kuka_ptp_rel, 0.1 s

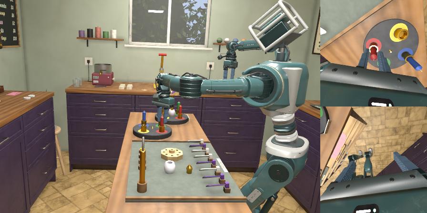R joints -22 128 34 113 -55 83 -141, 383 -291 1139, 0 0 -100, 0 -100 0, 110. L joints 91 55 -93 95 90 -87 126, 487 298 971, 0 0 -100, 100 -6 0, 27. Torso joints 419. Base. Camera -249 1377 1368, 56 -80 -24, -81 -58 4

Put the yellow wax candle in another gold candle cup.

L: PTP_REL {A1 1.13, A2 0.02, A3 0.76, A4 -0.01, A5 0.78, A6 -1.63, A7 -0.04}
